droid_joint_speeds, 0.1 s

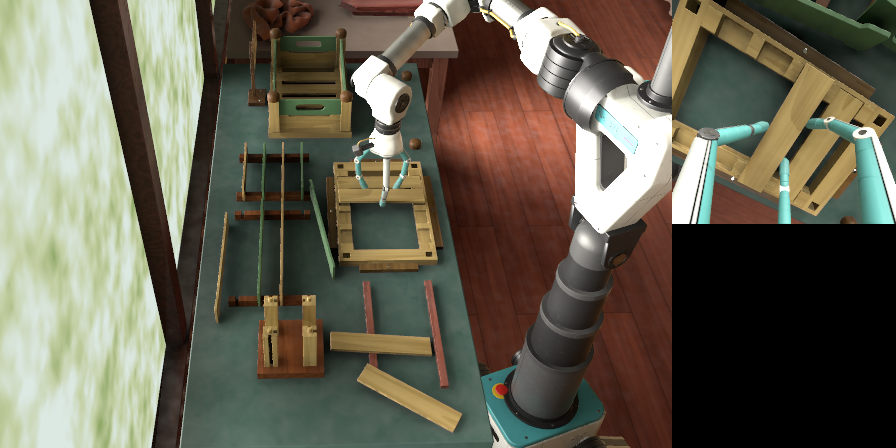R joints 96 96 -120 117 -102 68 -47, 304 -430 35, 0 0 -100, -32 -95 0, 66, tips 0 -33 200, 37 22 199, -36 22 199. Torso joints 414. Base. Camera 949 829 1328, -27 -65 -71, -93 36 2

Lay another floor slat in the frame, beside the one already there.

[-0.03, -0.01, -0.03, -0.10, 0.12, -0.07, -0.17, 0.64, 0.000, 0.000, 0.000, 0.000, 0.000, 0.000, 0.000, 0.000, 0.000, 0.000, 0.000, 0.000, 0.00]
